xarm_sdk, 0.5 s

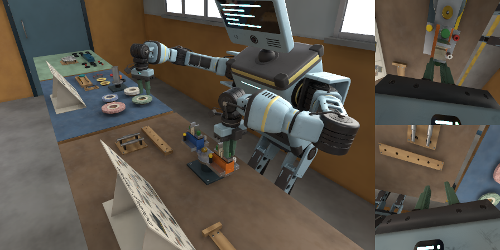R 517 -420 230, 0 -1 -100, 48 -88 0, 35. L 445 189 164, 1 0 -100, -100 0 -1, 16. Base. Camera 961 802 701, -44 -77 -47, -86 51 -3
right.set_servo_cartesian([516.7, -420.1, 230.0, 179.8, 0.3, 28.7])
right.set_gripper_position(270)
left.set_servo_cartesian([445.3, 189.0, 164.4, -179.4, -0.2, -89.9])
left.set_gripper_position(121)
base.move(0.0, 0.0, 0.0)

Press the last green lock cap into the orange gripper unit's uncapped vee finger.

right.set_servo_cartesian([516.8, -420.1, 229.9, 179.8, 0.3, 28.7])
left.set_servo_cartesian([445.1, 189.2, 155.9, -179.5, -0.1, -89.9])
left.set_gripper_position(0)
